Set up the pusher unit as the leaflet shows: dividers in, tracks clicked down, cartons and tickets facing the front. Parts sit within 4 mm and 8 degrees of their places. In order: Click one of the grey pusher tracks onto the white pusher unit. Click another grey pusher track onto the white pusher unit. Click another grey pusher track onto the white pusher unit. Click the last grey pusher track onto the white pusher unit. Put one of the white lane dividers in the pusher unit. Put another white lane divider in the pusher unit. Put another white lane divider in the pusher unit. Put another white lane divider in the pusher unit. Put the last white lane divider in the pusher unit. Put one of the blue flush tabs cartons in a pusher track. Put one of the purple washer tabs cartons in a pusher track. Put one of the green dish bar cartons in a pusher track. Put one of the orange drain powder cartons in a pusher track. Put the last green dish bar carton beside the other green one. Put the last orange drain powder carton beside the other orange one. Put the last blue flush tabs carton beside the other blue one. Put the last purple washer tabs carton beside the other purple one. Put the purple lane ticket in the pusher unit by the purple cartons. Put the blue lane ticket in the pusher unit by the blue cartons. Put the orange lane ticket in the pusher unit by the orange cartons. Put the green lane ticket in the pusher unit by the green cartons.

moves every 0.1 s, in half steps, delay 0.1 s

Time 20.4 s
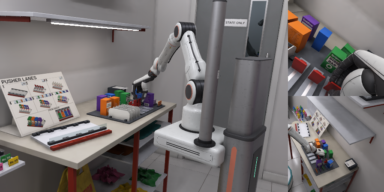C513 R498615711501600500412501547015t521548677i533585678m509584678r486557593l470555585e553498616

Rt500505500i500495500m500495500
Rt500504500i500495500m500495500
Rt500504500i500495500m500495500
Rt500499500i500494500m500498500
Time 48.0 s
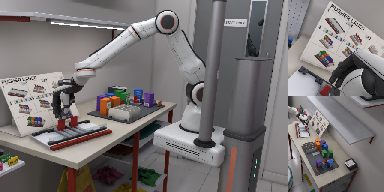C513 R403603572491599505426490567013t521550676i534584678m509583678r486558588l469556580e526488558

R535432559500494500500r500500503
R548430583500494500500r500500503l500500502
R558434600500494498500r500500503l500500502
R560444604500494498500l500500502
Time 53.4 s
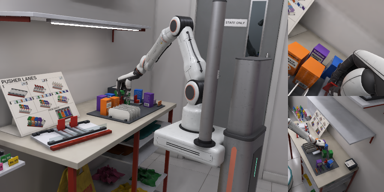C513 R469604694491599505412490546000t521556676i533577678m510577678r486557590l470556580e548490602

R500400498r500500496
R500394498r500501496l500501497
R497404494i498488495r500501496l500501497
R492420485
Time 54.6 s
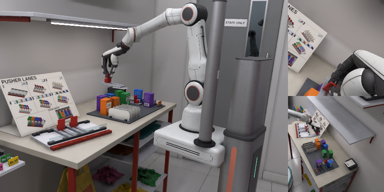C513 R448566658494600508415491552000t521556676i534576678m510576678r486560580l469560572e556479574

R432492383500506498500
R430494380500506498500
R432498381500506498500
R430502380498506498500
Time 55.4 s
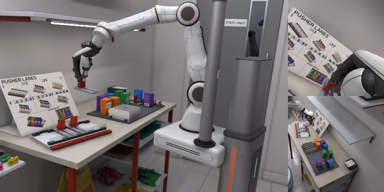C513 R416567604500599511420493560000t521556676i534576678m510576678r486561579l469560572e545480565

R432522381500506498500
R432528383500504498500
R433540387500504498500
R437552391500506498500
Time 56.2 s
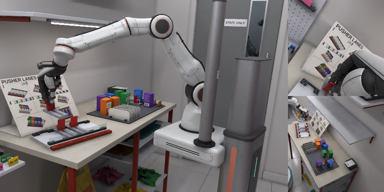C513 R391588561504599514425494566000t521556676i534576678m510576678r486561579l469560572e516494552

R490580483
R499556494
R502528500498500502500
R504508502
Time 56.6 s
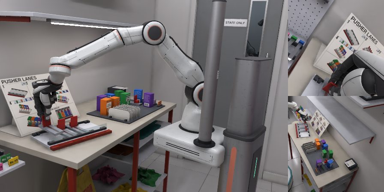C513 R389605557504599513425494566000t521556676i534576678m510576678r486561579l469560572e508502549

hold
hold
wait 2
R504496502
hold
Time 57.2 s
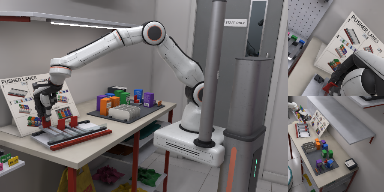C513 R389605557504599513425494566000t521556676i534576678m510576678r486561579l469560572e508502549

R504496502
hold
hold
hold
R506510499505500505500
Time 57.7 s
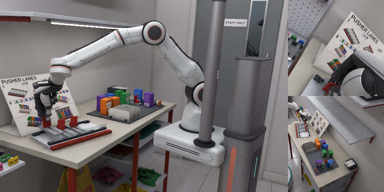C513 R389605557504599513425494566000t521556676i534576678m510576678r486561579l469560572e509501549

R508520497507500509500
R506520497
R504512500
R504508499498500498500
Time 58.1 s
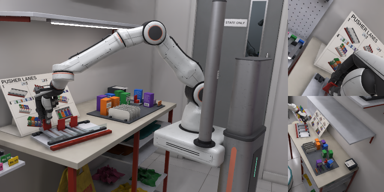C513 R390608557500599516425489565000t521556676i534576678m510576678r486561579l469560572e509502548

R506504497497500496500
R502502500495500495500
R500502504495500495500
R498502504
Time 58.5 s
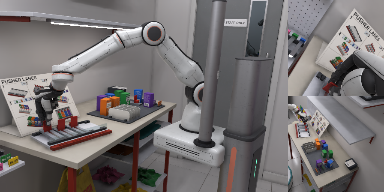C513 R390610556502599514425493566000t521556676i534576678m510576678r486561579l469560572e508502549

R498500500
R498498498
R500496498498500502500
R504498502493500505500
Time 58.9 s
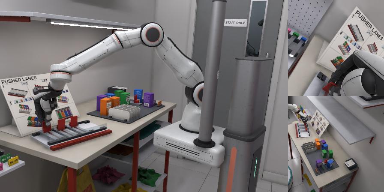C513 R389611557504599512425495566000t521556676i534576678m510576678r486561579l469560572e507503549

R509502507489500509500
R511504509489500511500
R511504509489500511500
R509504505
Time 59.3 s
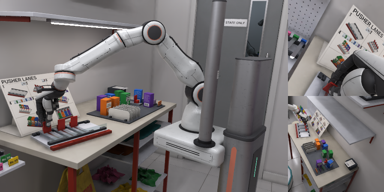C513 R390612558498600505425495566000t521556676i534576678m510576678r486561579l469560572e510500552

R506502503
R504500500
hold
hold
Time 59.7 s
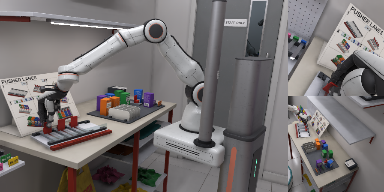C513 R390613558496600503425495566000t521556676i534576678m510576678r486561579l469560572e510499552

R502506500t504535485i496483493m497482490l501500501
R502514500t505540481i495480491m497479488
R504522500t506541481
R506530501
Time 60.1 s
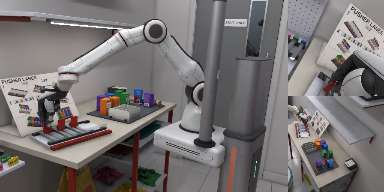C513 R390613558496600503425495566000t521556676i533576678m509576677r486561580l469560572e510500552

Rt506542480i496480491m496480490
R504530500
hold
hold
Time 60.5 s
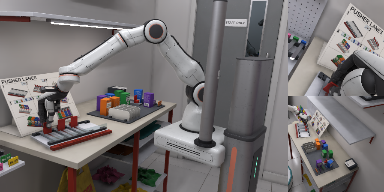C513 R390613558495600503425494566000t521556676i533576678m510576677r486561580l469560572e510500552

R508540501
R510550501
R510556503
R510560503
hold
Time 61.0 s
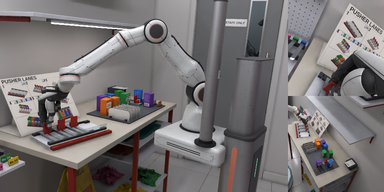C513 R390614558494600503425493566000t521556676i533576678m510576677r486561580l469560572e510500552

R508556503
R508536503
R506514501
R504500500
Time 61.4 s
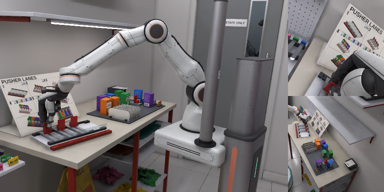C513 R390613558495600503425494566000t521557676i533576678m510576677r486561580l469560572e510500552

R504490500
R504488500
hold
hold
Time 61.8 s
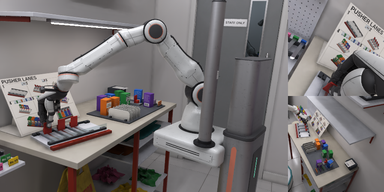C513 R390613558497600503425495566000t521556676i533576678m510576678r486561580l469560572e510500552

Rt502522492i498490496m498489495
R502492500t499500500i500499500m500499500
R502490500t500499500i500501500m500501500
R504490500t500499500i500502500m500502500
R504490500t500499499m500502499
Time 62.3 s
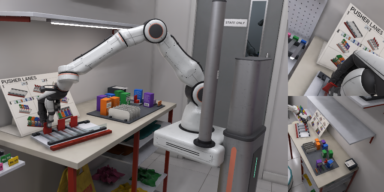C513 R390612558497600503425495566003t521554677i533578679m510578679r486561580l469560572e510499552

R502492500t500498499i500502499m500502499
R502484500t500492500i500508500m500509499r500497504l501497503
R502474500i500508500m499507500r500498504l500498504
R502456500t500495500i500505500r500497509l501497508
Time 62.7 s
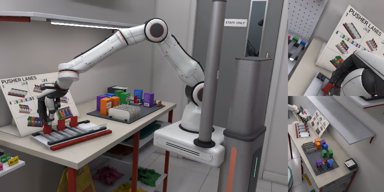C513 R390610558496600503425495566013t521549676i533583678m510584678r486560582l469558574e511499552

R506446503r500498507l500499506
R512448516r500500505
R524458537r500500503l500500502
R542464568500498500500r500500503l501500502
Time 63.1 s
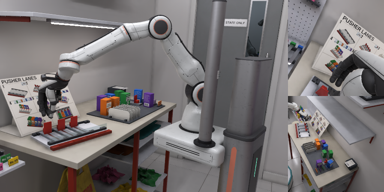C513 R393599562496600503425495566018t521547676i533586678m509586678r486558590l469556581e517494554

R555466592500496498500l501500502
R565470609502498498500r500500503l501500502
R567474613502498496500r500500502l500500502
R568478615502498496500l500499502
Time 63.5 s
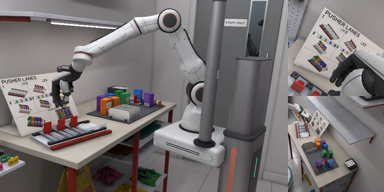C513 R403593581497600504424495564018t521547676i533586678m509586678r486558593l470556583e526488560

R568480617502498496500
R570484616502496496500
R570484618502496496500
R570486618504498497500
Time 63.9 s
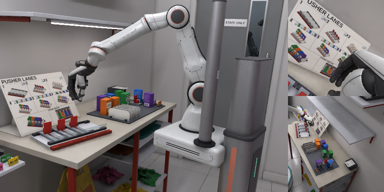C513 R417590606499600505421496562018t521547676i533586678m509586678r486558594l470555585e537483567

R569488613504498497500
R570490616504496497500
R570490618504496497500
R570492620504496497500
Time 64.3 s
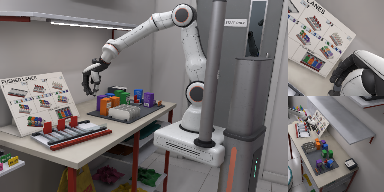C513 R432588631501600507420497560018t521547676i533586678m509586678r486558594l470555585e545481571

R570494616504496497500
R570498616504496497500
R570500618504496497500
R570502616504496497500
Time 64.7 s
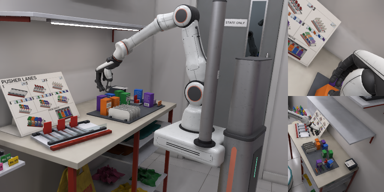C513 R448587660503600509418498556018t521547676i533586678m509586678r486558594l470555585e548481579

R571504614505496495500
R570506616507496495500
R569510613506496497500
R570512616506496497500
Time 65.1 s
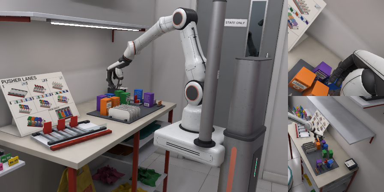C513 R460589682506599511416499554018t521547676i533586678m509586678r486558594l470555585e547483586

R570514616504496497500
R569518613504496497500
R569520613506496497500
R567522609506496497500
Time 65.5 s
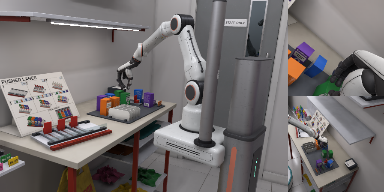C513 R474592707507599513414500551018t521547676i533586678m509586678r486558594l470555585e547489600

R567528609506496497500
R559534596504496497500
R549536579504496497500
R530532550506496499500
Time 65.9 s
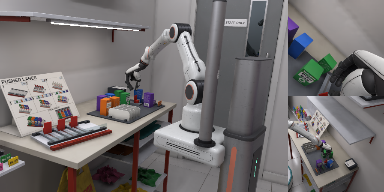C513 R487599730510598516412501548018t521547676i533586678m509586678r486558594l470555585e548499616

R515524522
R505512505504500499500
hold
R498498498
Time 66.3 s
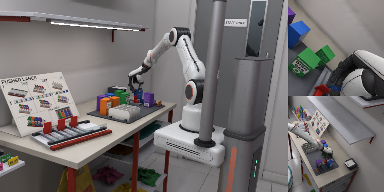C513 R491604736510598518412500547018t521547676i533586678m509586678r486558594l470555585e548504622

hold
R500500498
R499512496
R497526496
R499538496
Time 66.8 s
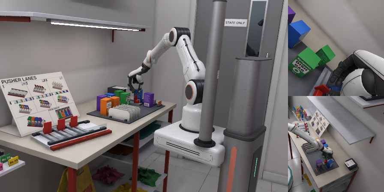C513 R490605736510598518412500547018t521547676i533586678m509586678r486558594l470555585e548504622

R500542496
R500536496
R500522498
R500510498
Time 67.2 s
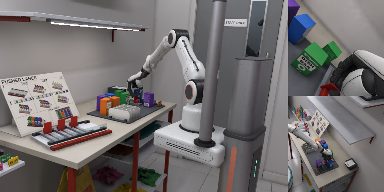C513 R490613735510598518412500547018t521547676i533586678m509586678r486558594l470555585e547507624

hold
hold
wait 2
R500498496
R499498494
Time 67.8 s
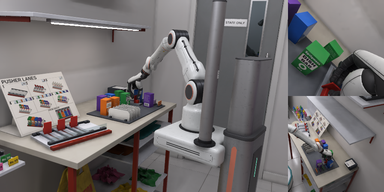C513 R490615735510598518412500547018t521547676i533586678m509586678r486558594l470555585e547508624

hold
hold
hold
Rt500503501i501496501m500494500
hold
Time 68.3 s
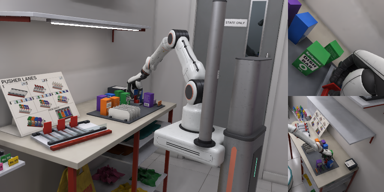C513 R490615735510598518412500547018t521547676i533586678m509586678r486558594l470555585e547507624

Rt500504501i500495500m500494500
Rt500506500i500493500m500494500
Rt500506500i500493500m500494500
Rt500506499i500493499m500494499
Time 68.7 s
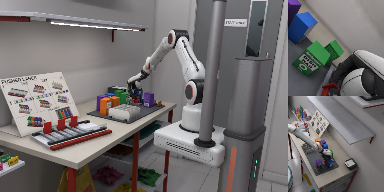C513 R490615735510598518412500547005t521552677i534579679m509578679r486558594l470555585e547507624

Rt500502499i499497499m500498499
Rt501511496i498494497m499495497r500500498l501501498
Rt502520492i498491496m499492495r500500496l501501496
Rt503527490i497488495m499488494
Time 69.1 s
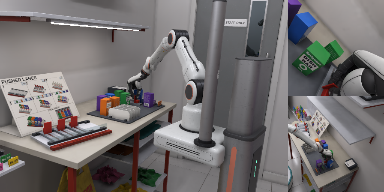C513 R490615735510598518412500547001t521554677i534576678m509576678r486558593l470556584e547507624

R500490498t503525491r500500496l501501496
R500478498r499500496l501501496
R500462498r499500496
R500450498m498488494r500501496l500501497
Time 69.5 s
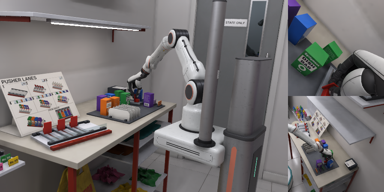C513 R490611735510598519412500547000t521555676i533576678m510576678r486557587l470557578e547506623

R502436498r500501496l500501497
R500424498
R500426498500502500500r500501496l500501497
R501436494500506500500
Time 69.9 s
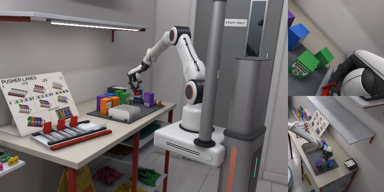C513 R490597735510598519412500547000t521555676i533576678m509576678r486558583l470558575e548502619

R504448486500516500500
R507450479500528500500r499502498l500501498
R510450469500534498500
R511454461500536498500
